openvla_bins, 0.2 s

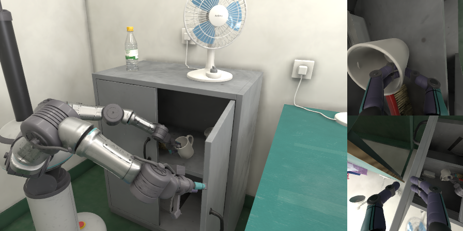R 63 177 590, 63 28 72, -77 18 61, 16, tips 0 -14 96, 8 13 97, -8 13 97. L 18 175 1193, 46 55 69, -57 78 -24, 0, tips 0 3 89, 8 -8 93, -8 -8 93. Camera 677, 0 -92 -38

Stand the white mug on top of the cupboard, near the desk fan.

128 128 128 128 128 128 50 128 128 128 128 128 128 128 128 128 129 127 128 127 127 128 0 128 126 126 128 130 126 128 130 127
